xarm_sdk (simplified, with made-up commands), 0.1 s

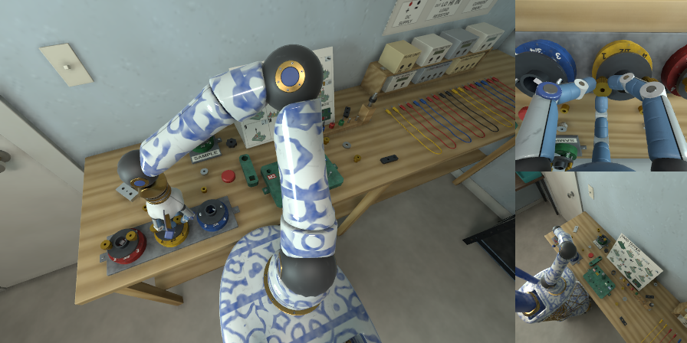R 326 246 79, 1 0 -100, 50 87 1, 19, tips 0 -16 145, 17 9 145, -15 9 145. Base. Head -22 55. Camera 8 124 676, 53 -21 -82, -37 -93 0
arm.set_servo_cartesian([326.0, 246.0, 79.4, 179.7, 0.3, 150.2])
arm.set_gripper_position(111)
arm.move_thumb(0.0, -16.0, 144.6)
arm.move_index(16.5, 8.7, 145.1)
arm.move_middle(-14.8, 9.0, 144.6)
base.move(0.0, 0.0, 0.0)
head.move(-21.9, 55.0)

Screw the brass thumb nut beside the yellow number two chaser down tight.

arm.set_servo_cartesian([324.3, 246.9, 79.1, 179.2, 0.1, 122.7])
arm.set_gripper_position(23)
arm.move_thumb(0.0, -4.1, 138.7)
arm.move_index(-3.5, -0.3, 134.1)
arm.move_middle(1.2, -2.0, 134.6)
